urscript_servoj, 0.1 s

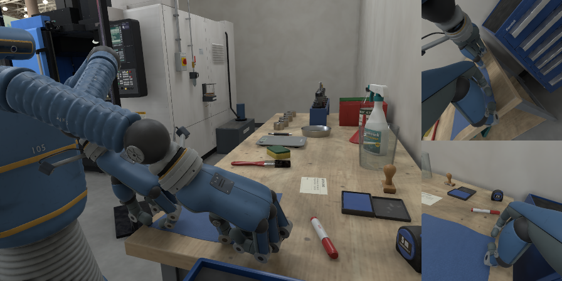R joints 106 5 16 38 3 -28 -3, 1022 -177 4, 5 31 -95, 100 0 6, 8, tips 30 50 176, 32 99 179, 11 70 119, -18 64 107. L joints 113 -19 52 60 -91 -67 76, 775 -170 6, 4 28 -96, -100 0 -4, 8, tips 29 -51 176, 32 -100 178, 11 -70 120, -18 -65 107. Torso joints 187. Camera 1174 -692 368, -40 88 -24, 91 40 -7
servoj([1.8539, 0.0834, 0.2757, 0.6664, 0.0593, -0.4910, -0.0508]) # right
rq_move(241) # right
set_thumb([0.030, 0.050, 0.176]) # right
set_index([0.032, 0.099, 0.179]) # right
set_middle([0.011, 0.070, 0.119]) # right
set_ring([-0.018, 0.064, 0.107]) # right
servoj([1.9729, -0.3395, 0.9070, 1.0504, -1.5862, -1.1650, 1.3246]) # left
rq_move(242) # left
set_thumb([0.029, -0.051, 0.176]) # left
set_index([0.032, -0.100, 0.178]) # left
set_middle([0.011, -0.070, 0.120]) # left
set_ring([-0.018, -0.065, 0.107]) # left
set_torso([0.187])

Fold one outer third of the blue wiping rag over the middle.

servoj([1.8657, 0.0889, 0.2775, 0.7015, 0.0594, -0.4660, -0.0546]) # right
rq_move(248) # right
set_thumb([0.030, 0.052, 0.176]) # right
set_index([0.033, 0.094, 0.179]) # right
set_middle([0.010, 0.070, 0.120]) # right
set_ring([-0.018, 0.064, 0.106]) # right
servoj([1.9620, -0.3445, 0.9041, 1.0312, -1.5815, -1.1651, 1.3092]) # left
rq_move(248) # left
set_thumb([0.029, -0.052, 0.176]) # left
set_index([0.032, -0.095, 0.178]) # left
set_ring([-0.018, -0.065, 0.106]) # left
